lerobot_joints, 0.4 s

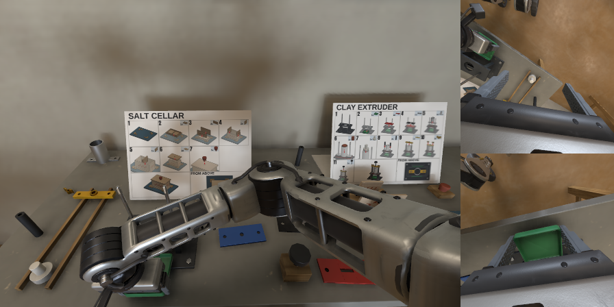R joints 66 2 -96 90 -121 87 -66, 363 66 31, 13 -4 -99, 38 93 1, 87. L joints 112 68 -98 114 -77 98 -134, 381 299 280, 0 0 -100, 0 100 0, 110. Torso joints 444. Base. Head -24 36. Camera 120 -35 533, 74 -33 -58, -40 -92 0
{"right_j1.pos": 66.0, "right_j2.pos": 1.7, "right_j3.pos": -95.5, "right_j4.pos": 90.0, "right_j5.pos": -121.4, "right_j6.pos": 86.8, "right_j7.pos": -66.4, "right_grip.pos": 79, "left_j1.pos": 111.8, "left_j2.pos": 68.3, "left_j3.pos": -97.7, "left_j4.pos": 114.3, "left_j5.pos": -77.4, "left_j6.pos": 98.2, "left_j7.pos": -133.6, "left_grip.pos": 100, "t1.pos": 444.1, "forward.pos": 0.0, "left.pos": 0.0, "turn_left.pos": 0.0, "pan.pos": -23.6, "tilt.pos": 35.8}

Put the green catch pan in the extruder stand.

{"right_j1.pos": 66.7, "right_j2.pos": 3.5, "right_j3.pos": -94.9, "right_j4.pos": 85.8, "right_j5.pos": -119.9, "right_j6.pos": 84.2, "right_j7.pos": -72.0, "right_grip.pos": 70, "left_j1.pos": 111.8, "left_j2.pos": 68.3, "left_j3.pos": -97.7, "left_j4.pos": 114.3, "left_j5.pos": -77.4, "left_j6.pos": 98.2, "left_j7.pos": -133.6, "left_grip.pos": 100, "t1.pos": 444.1, "forward.pos": -0.1, "left.pos": 0.0, "turn_left.pos": 0.0, "pan.pos": -23.6, "tilt.pos": 35.8}
